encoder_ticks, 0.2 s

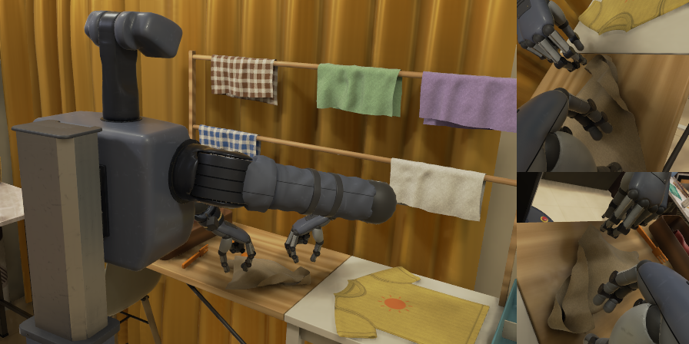R joints 73 49 -88 78 119 -79 -97, 498 -238 65, 0 0 -100, -49 87 0, 32, tips 15 24 124, 24 71 126, 6 70 125, -10 40 66, -22 39 60. L joints 62 16 -95 119 27 -74 65, 364 -95 57, 1 -1 -100, -72 69 -2, 33, tips 15 -23 125, 23 -71 126, 6 -71 125, -10 -40 66, -21 -39 59. Torso joints 702. Base. Camera -715 -689 680, 86 43 -28, 46 -89 4
2875,2600,1046,2940,3401,1152,942,32,15,24,124,24,71,126,6,70,125,-10,40,66,-22,39,60,2755,2227,962,3401,2350,1206,2783,33,15,-23,125,23,-71,126,6,-71,125,-10,-40,66,-21,-39,59,702,0,0,2048

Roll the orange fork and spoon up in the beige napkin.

2877,2567,1044,2905,3388,1095,869,32,15,23,124,24,71,125,6,71,125,-10,40,65,-22,39,60,2746,2219,958,3391,2337,1204,2791,33,15,-23,124,24,-70,125,7,-71,126,-10,-41,65,-21,-39,59,702,0,0,2048
